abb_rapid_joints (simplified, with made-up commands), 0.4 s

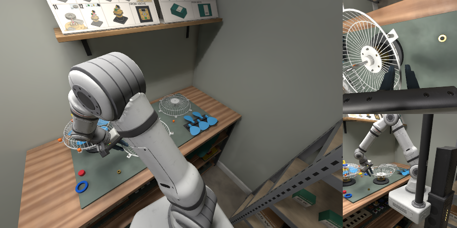R joints -33 24 117 -30 57 48, 456 147 127, 5 -47 -88, -10 87 -48, 22. Torso joints 519. Base. Camera -3 111 707, 66 -35 -67, -47 -88 0
MoveAbsJ [-33.3,24.4,116.8,-30.3,56.8,47.7], v10, fine, tool0;
g_MoveTo 21.6;
Set_torso [519.3];
Set_base [0.0,0.0,0.0];

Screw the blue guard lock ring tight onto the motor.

MoveAbsJ [-35.1,22.8,113.9,-27.7,61.4,45.9], v60, fine, tool0;
g_MoveTo 61.6;
Set_base [0.2,0.0,0.0];
